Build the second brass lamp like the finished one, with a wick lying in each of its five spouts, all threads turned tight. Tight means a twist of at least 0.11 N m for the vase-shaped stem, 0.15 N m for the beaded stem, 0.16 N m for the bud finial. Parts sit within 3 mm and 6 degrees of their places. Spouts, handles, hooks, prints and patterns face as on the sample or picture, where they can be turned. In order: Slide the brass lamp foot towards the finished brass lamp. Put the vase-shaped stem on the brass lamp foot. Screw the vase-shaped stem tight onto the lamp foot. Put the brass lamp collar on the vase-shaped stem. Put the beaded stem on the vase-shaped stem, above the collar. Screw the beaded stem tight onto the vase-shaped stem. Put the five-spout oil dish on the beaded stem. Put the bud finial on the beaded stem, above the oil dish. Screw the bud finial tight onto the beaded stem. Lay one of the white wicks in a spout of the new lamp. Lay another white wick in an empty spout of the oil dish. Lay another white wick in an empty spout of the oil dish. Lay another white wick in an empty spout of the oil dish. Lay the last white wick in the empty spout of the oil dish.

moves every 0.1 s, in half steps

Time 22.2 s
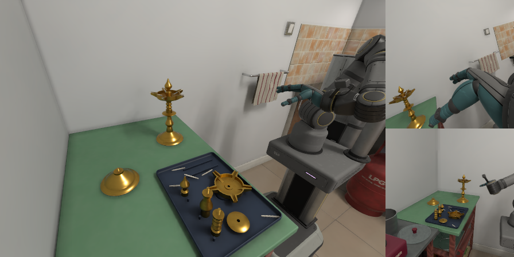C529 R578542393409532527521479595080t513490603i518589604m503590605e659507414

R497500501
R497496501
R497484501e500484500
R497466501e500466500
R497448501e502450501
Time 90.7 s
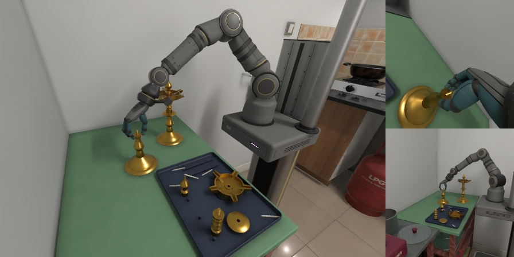C529 R455580386501600501421501438024t512520604i518556605m504557605e533492435

R498494499501580503500i500495499
R498494499499580502500
R498496499500580500500m500497499
R498496499502584501500
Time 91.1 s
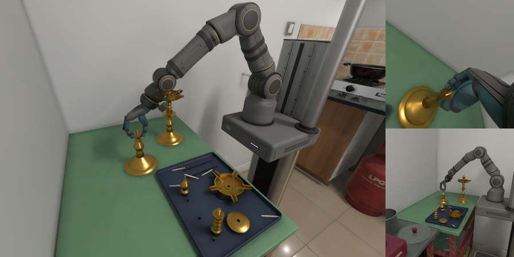C529 R455580386501600499401501487024t512520604i518556605m504557605e541488414

R501496498503590502500
R501496498503602502500
R501498498503616502500
R501498498503626502500
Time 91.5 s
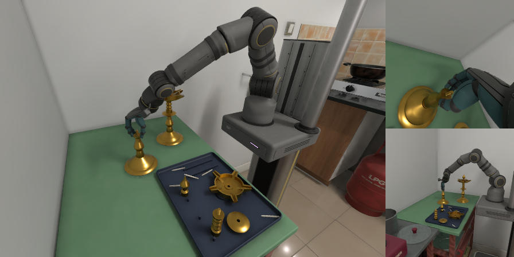C529 R455580386501600499411501546024t512520604i518556605m504557605e547495395

R501498498503632502500
R503500499502634501500
R503500499502632501500
R503500499501624498500
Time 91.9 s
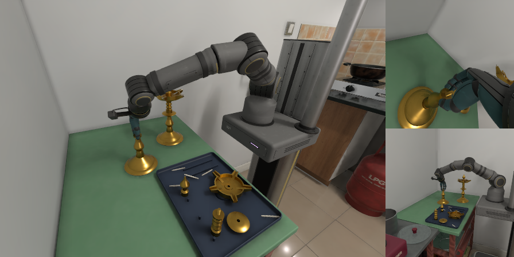C529 R455580387499600500469500595024t512520604i518556606m503557605e541511384

R502500501501608498500
R503500499499572497500
hold
hold
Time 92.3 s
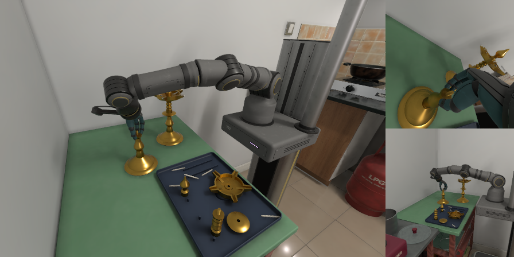C529 R455580387499600500509500600024t512521604i518556606m503557605e528525389

hold
Ri499494498
Rt501504500i499495499m500498500
Rt500501500i500498500m500499500
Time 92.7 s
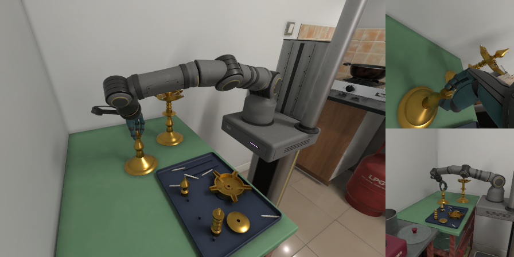C529 R455580387499600500509500600024t513520604i518557606m503557605e528525389

R503500499501492498500t500499500i500501500m500501500
R504500498501466498500t500499500i500501500m500501500
R504500498501434498500t500498500i500502500m500502500
R504500498501400498500t500498500i500502500m500502500
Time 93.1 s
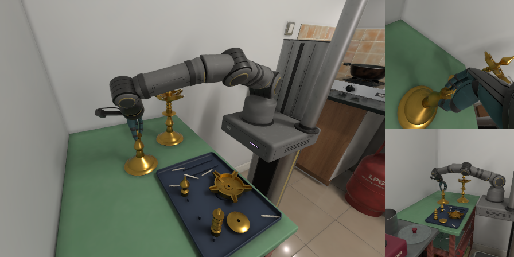C529 R455580386500600500487500599028t512519604i518560606m503559605e532520386

R504500498501380498500t500499500m500502500
R503500499501368498500
R503498499501366498500
R501498498500366500500
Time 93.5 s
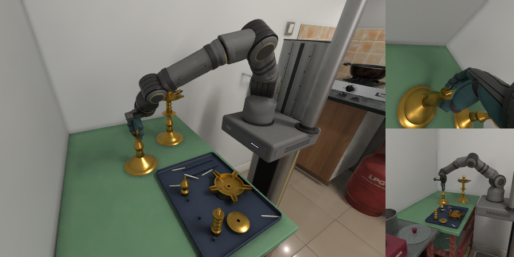C529 R455580386501600501422500563030t512518604i518560606m503561605e546503387

R499498497498370499500i500501500
R498498499498382499500
R497496501500396500500
R497496501499408502500
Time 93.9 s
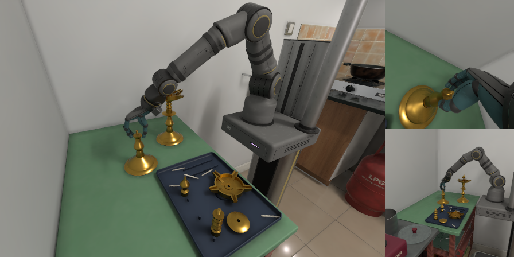C529 R455580386501600501400501500030t512518604i518561606m503561605e545491402

R496496502499416502500
R498496503498420499500
R498498503498420499500t500499500
R498498503498420499500
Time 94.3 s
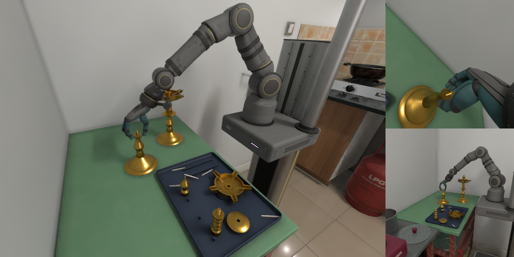C529 R456580386500600502412501453031t512518604i518561606m503561605e538489423

R498498503498418499500
R498500503498412499500
R499500502497404498500e443584611
R499500502497398498500
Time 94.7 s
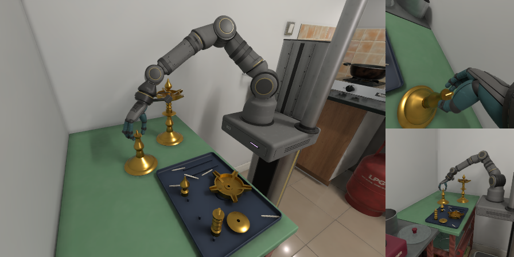C529 R456580386499600502441501419031t512517604i518561606m503561605e529497443

R499500502497404498500
R501502503498432499500
R501504503498464499500
R502502501
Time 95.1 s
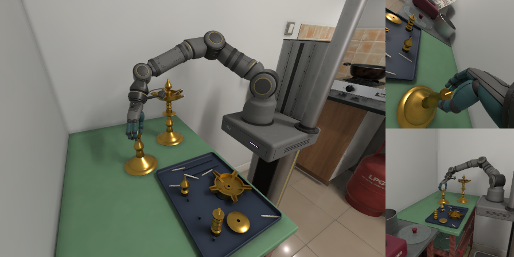C529 R456580386499600500482500402031t512517604i518561606m503561605e522509450

R500500500
hold
Rt500503500i500495500m500497500
Rt500505500i500493500m500495500
R500500500501502498500t500505500i500493499m500495500
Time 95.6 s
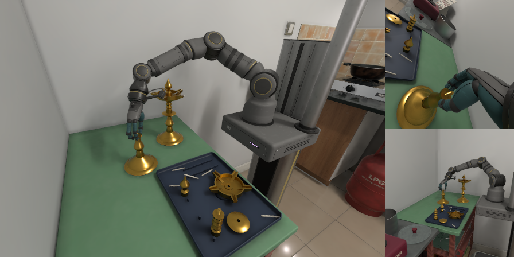C529 R456580386500600500482500402025t513519605i518557606m503558605e522510450

Rt500499500i500493499m500495500
R500500500500504500500t500502499i500497499m500499499
Rt501510498i499493498m500498499
Rt502520495i499489497m500496498
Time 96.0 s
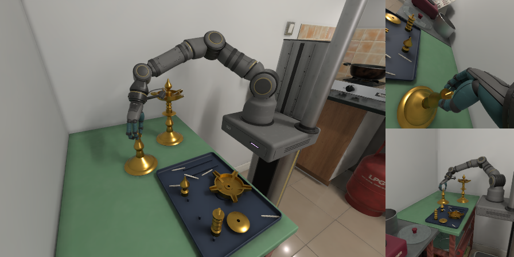C529 R456580386500600500481500402023t512520604i518555605m503556605e522509450

R500498500500502500500t503523493i499485495m500493497
Rt502522493
R500500500500502500500m501492497
R500500500500510500500i499485495
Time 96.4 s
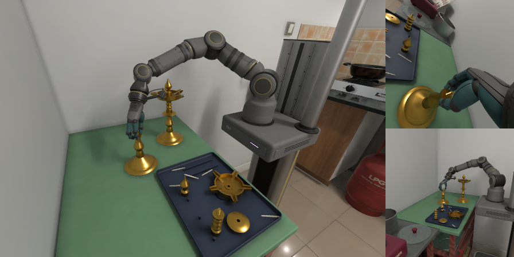C529 R456580386500600500480500402021t512521604i518554605m503556605e522509450

R501500498500544500500
R501500498500576500500
R501500498500572500500
hold
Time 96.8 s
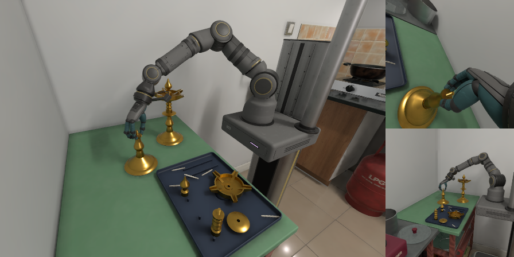C529 R456580386500600500450500413021t510521604i518554605m504556605e527501447

R500500500500514500500t506522493
hold
hold
R500500500500526500500t507520494i499487496m500493498
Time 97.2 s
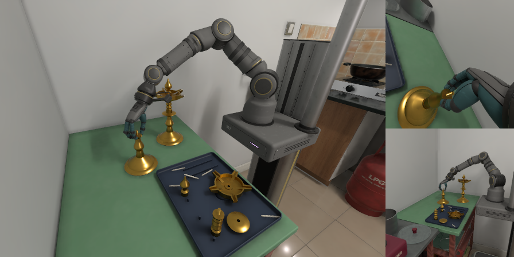C529 R456580386500600500445500417021t510521604i518554605m504557605e528499446

R500498500500554500500t507516496i499490497m500494499
R500498500502574501500t507514497i499491498m500495499
R497498501502580501500t507512497i499492497
R497496501500580500500t507511498i499492498
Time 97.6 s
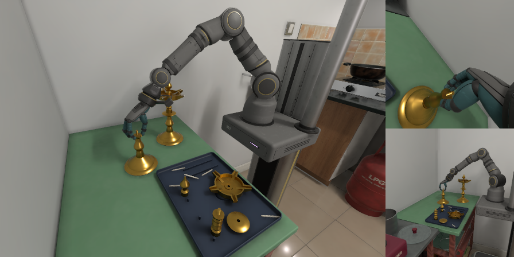C529 R456581386500600501416501445022t509521604i519554606m504557606e534491434

R497496501500580500500t508510498i499493498
R499496502500580500500t510509498i499494498m499495498
R498496503502580501500t510509498i498496498m499495498
R498496506502584501500t505506499i499497499
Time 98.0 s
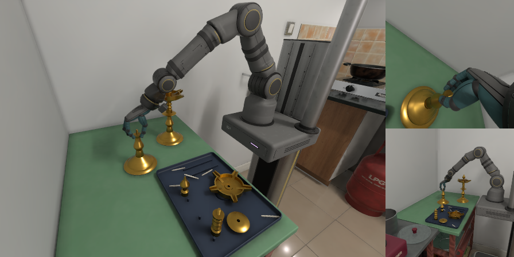C529 R455580385501600500401501488016t516526603i518551604m503558605e541488413

R498498506502590501500t500503500m500495499
R500500504502604501500i500499500
R501502506502618501500t497501500i500499500
R503502507503628502500
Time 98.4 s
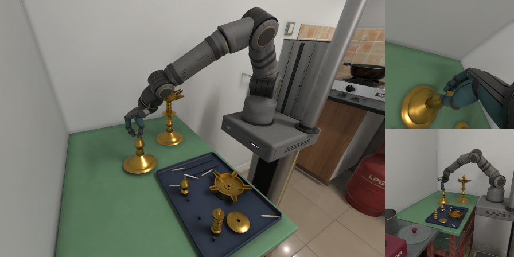C529 R455580385500600499412501547012t515528603i518549604m504557605e547495394

R505504508503632502500
R506506506503634499500
R506510506501632498500
R505510503499622497500t500502500i500498500m500496500
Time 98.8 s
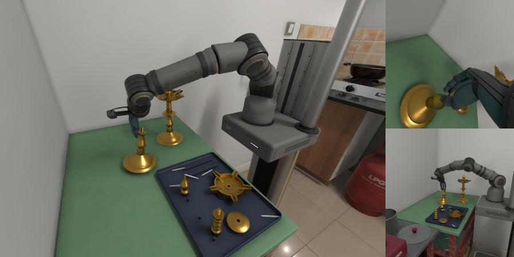C529 R454579386499600500460499592011t514528603i518549604m504555605e541511384

R505508503499606497500
R505504503499572497500
Rt499502500i500498500m499496499
R507502500499512497500m499495499
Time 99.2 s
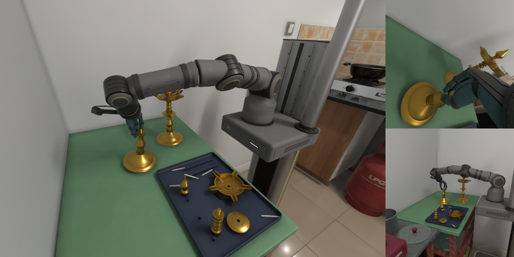C529 R454580387499600501508499600008t514530603i518546604m504554606e528525389

hold
hold
R500498500500500500500
hold
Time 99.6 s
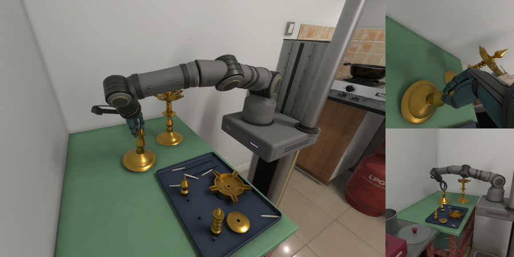C529 R454580387498600501509499600006t513531604i518545604m503554606e528525389

Rt500501499
hold
hold
hold
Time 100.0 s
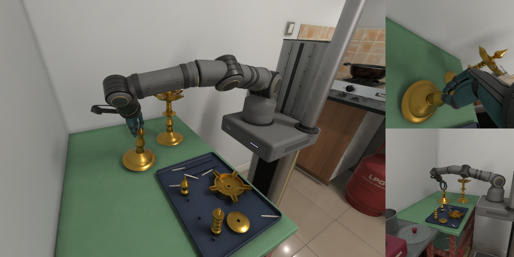C529 R454579387498600501509499600006t514531603i518545604m503554606e528525389

hold
Rt499498500i500503500m500498498
Rt499491501i500510501m500503499
Rt499486501i500516501m500508499
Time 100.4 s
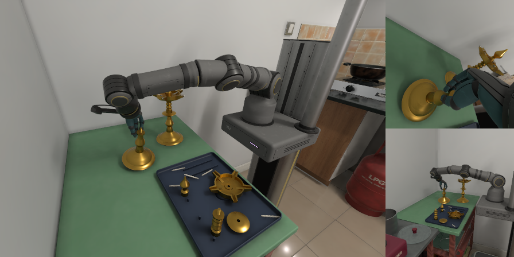C529 R454579387498600501509499600015t513527603i518551605m504558606e528525389

Rt499487502i500514501m500507500
Rt500492501m500504499
hold
Rm499498499
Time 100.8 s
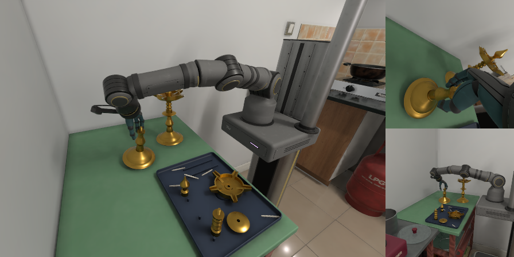C529 R454580387498600501509499600035t513517605i518562605m505567606e528525389

Rt500499500
Rm498495499
Rm498494499
Rm498493499
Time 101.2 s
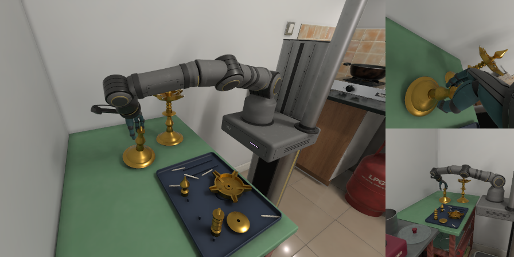C529 R454579387498600501509499600035t513516605i518562605m503566606e528525389

Rm499493499
Rm499493499
hold
R504504498m500493498
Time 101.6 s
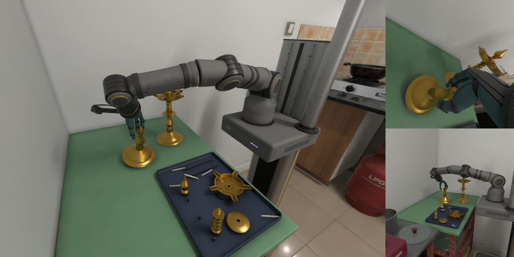C529 R454579387498600501509499600034t513516605i518562605m503564605e528525389

R503504499
R502504501
R498504503
R497506505
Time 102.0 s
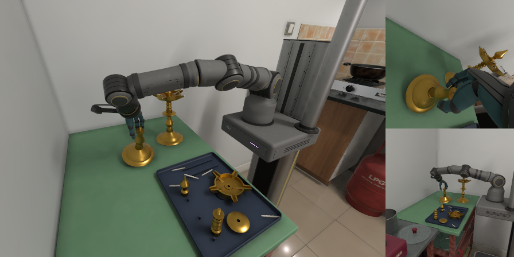C529 R454579388498600501509499600034t513516605i518562605m503562605e528525389

R496506507
R497506505m500495500
R495506504498500496500
R495506504
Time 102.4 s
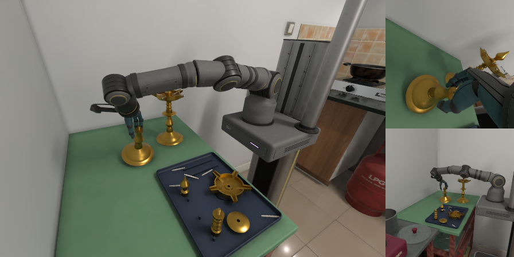C529 R453579389498600501509499600034t513516605i518562605m504563605e527526390

R494508506
R496508507
R497508505
R498508503m499495500
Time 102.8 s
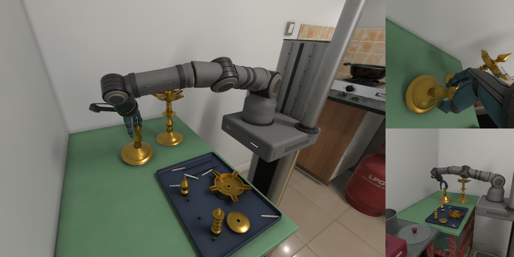C529 R451580391499600501509499600034t513516605i518562605m504563605e525527392

R495508504
R495508504
R495510504498500496500
R495510504m499494499
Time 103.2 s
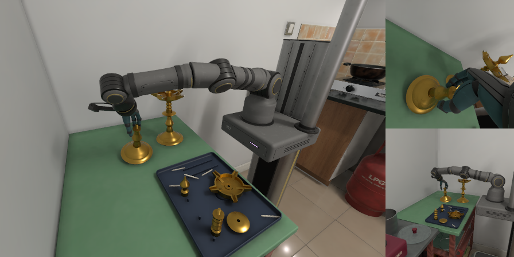C529 R450580392499600501509499600034t513516605i518562605m504563606e524528393

R495510504
R495510504
R496510502
R496510502
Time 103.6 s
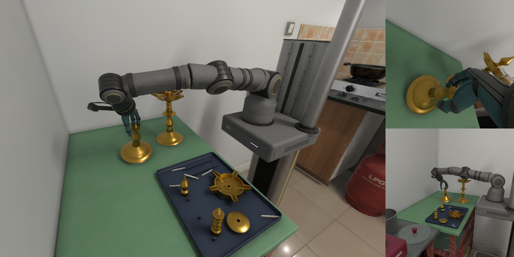C529 R449580393499600501509499600034t513516605i518562605m503563605e522530395

R495510504
R495510504497500498500
hold
hold
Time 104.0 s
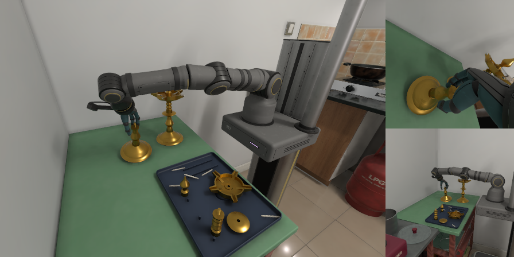C529 R448580395500600501509499600034t513516605i518562605m503563605e521531396

hold
hold
hold
hold
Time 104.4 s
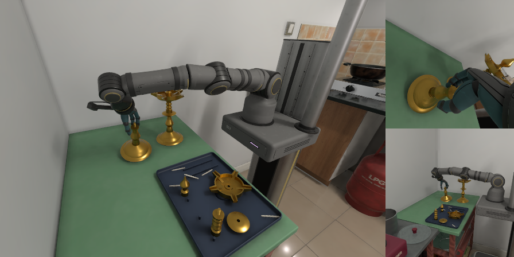C529 R448580395500600501509499600034t513516605i518562605m503563605e521531396

hold
hold
hold
hold
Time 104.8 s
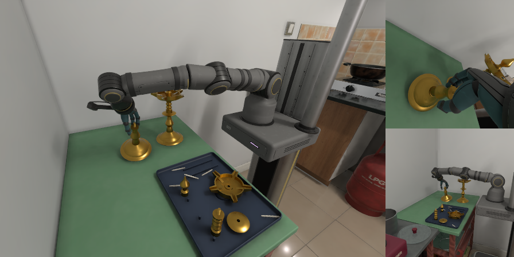C529 R448580395499600501509499600034t513516605i518562605m503563605e521531396

R500512496
Rm500494500
hold
hold
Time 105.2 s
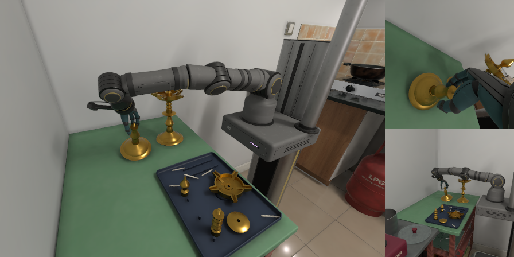C529 R447580395499600501509499600034t513516605i518563605m503563605e521531396

hold
hold
hold
Ri499498500
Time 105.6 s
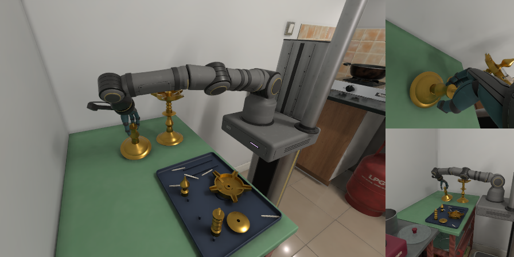C529 R447580395499600501510499600035t513516605i518564606m503563606e521531396

Rm501493498
hold
Ri499497500
hold
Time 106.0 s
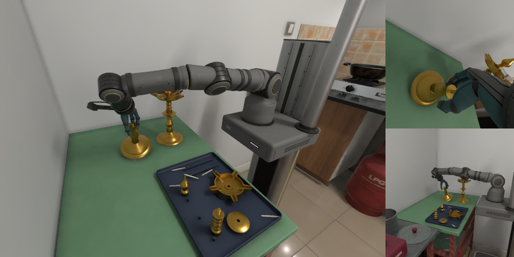C529 R447580395499600501510499600034t513516605i518563605m503562605e521531396

hold
hold
hold
Rm501494499
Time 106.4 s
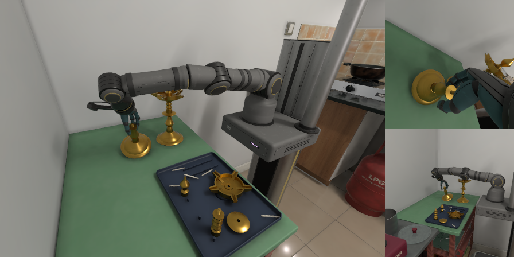C529 R448580395499600501510499600034t513516605i518563605m503562605e521531396

hold
Rm501495499
Ri498498499
hold
